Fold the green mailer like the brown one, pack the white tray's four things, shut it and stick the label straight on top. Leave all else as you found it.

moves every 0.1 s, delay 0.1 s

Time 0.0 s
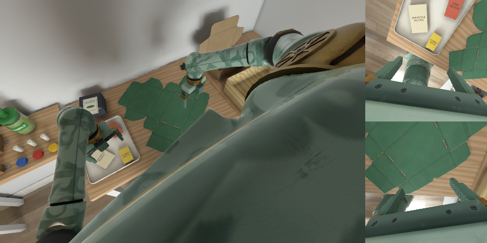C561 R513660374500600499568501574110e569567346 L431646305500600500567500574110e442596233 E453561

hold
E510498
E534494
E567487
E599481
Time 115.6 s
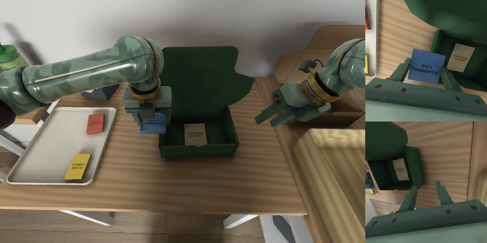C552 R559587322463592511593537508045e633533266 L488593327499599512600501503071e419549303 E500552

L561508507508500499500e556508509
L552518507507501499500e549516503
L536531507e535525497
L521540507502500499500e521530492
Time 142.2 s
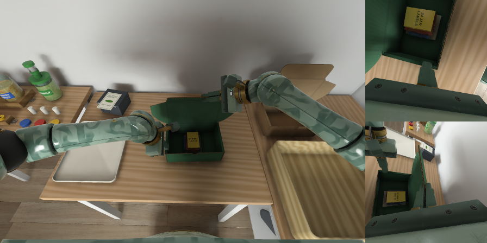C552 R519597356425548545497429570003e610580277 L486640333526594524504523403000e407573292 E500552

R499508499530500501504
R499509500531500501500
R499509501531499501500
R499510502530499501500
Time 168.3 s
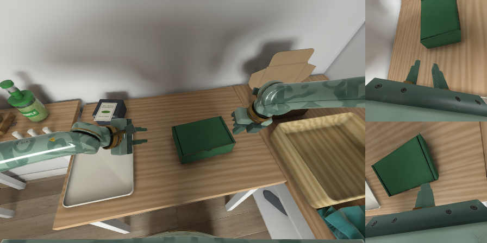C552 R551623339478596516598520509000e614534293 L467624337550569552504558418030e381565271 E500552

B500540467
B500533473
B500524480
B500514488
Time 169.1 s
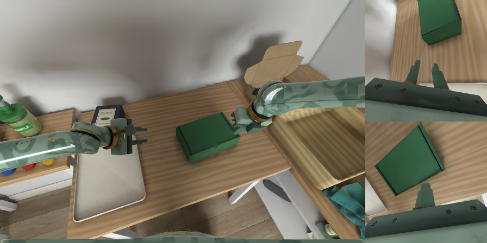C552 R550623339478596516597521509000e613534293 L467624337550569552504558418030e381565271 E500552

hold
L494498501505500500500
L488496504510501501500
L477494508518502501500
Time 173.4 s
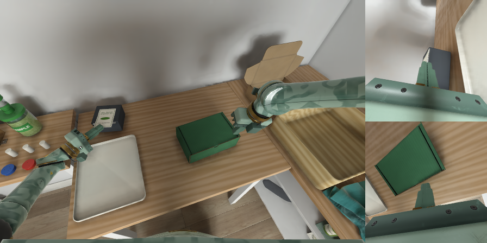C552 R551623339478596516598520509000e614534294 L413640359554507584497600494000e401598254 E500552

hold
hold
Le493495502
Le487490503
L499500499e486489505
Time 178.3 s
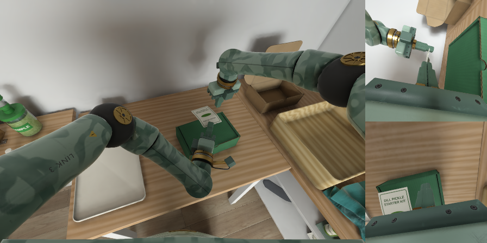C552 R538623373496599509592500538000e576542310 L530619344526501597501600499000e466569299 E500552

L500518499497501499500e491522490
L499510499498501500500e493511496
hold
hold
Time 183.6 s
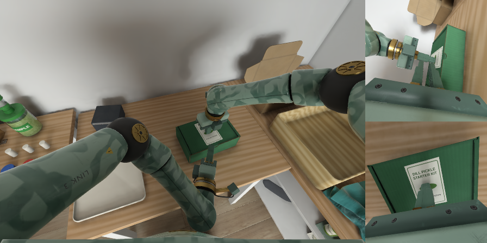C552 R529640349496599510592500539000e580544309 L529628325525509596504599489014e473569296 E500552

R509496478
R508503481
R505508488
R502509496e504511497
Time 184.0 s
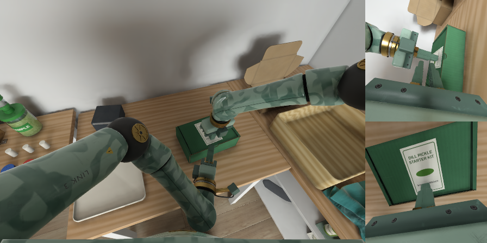C552 R532640342496599510592500539000e585543308 L529627325525509596504599490014e473569296 E500552

hold
hold
hold
R500503499
hold
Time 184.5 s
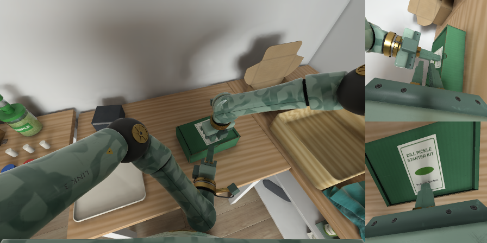C552 R532641342496599510592500539000e586545308 L529628325525509596504599490014e473569296 E500552

hold
R500497500 L497497502500500500540
R502490500500500500540 L493493505501500500540
R507479504500500500540 L487487508501500500531
R516473509500500500540 L482483511
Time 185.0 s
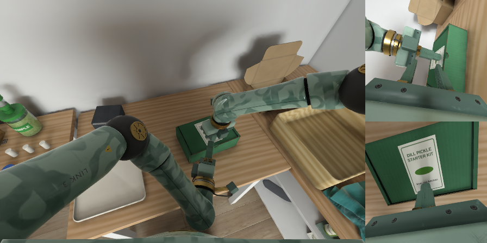C552 R533639342496599510592500539028e588542307 L527626327525508596504599490054e471566299 E500552

R528474516500500500520 L480480514
R538477523 L480481515e487478514
R544478526 L485486511
R544479526 L491491506
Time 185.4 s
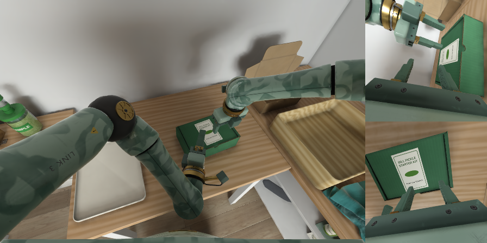C552 R546628350496599510592500539060e598537304 L519617332525508596504599490060e466557305 E500552

R540480523
R534483519 L499499500
R524488514
R514493508
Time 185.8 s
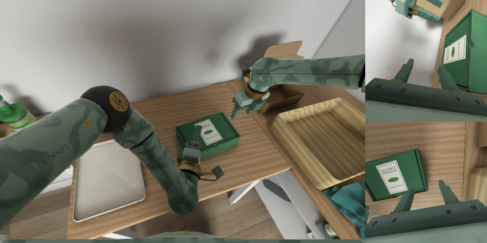C552 R562620360496599510592500539060e604535301 L517616333525508596504599490060e465556305 E500552

R506497503
R502498501
hold
hold
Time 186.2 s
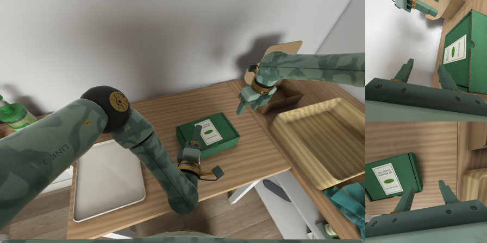C552 R565618361496599510592500539060e604535300 L517616333525508596504599490060e465556305 E500552

hold
hold
hold
hold
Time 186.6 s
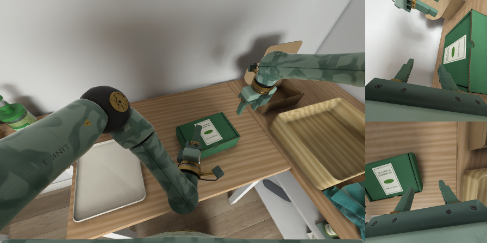C552 R565618361496599510592500539060e604535300 L517616333525508596504599490060e465556305 E500552

hold
hold
hold
hold
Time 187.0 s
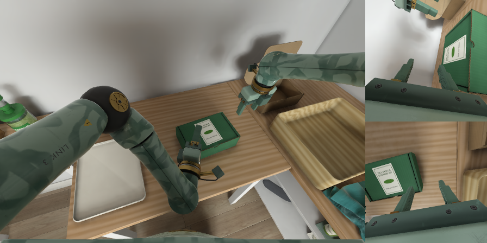C552 R565618361496599510592500539060e604535300 L517616333525508596504599490060e465556305 E500552

done
